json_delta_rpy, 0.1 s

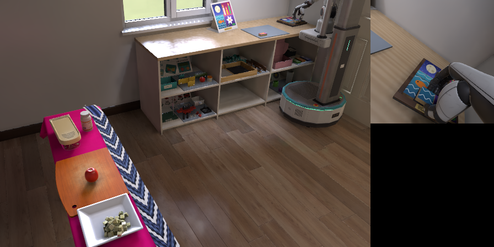R 568 -162 62, 0 8 -100, 100 9 1, 35, tips 21 39 176, 33 95 178, 9 95 178, -14 61 79, -31 60 72. Base. Camera -2009 2561 1005, 74 -39 -54, -46 -89 1

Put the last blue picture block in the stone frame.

{"arm": {"position": {"x": 0.9, "y": 1.0, "z": -1.7}, "rotation": {"roll": -0.9, "pitch": -0.2, "yaw": 0.0}, "grip": 0.15}}
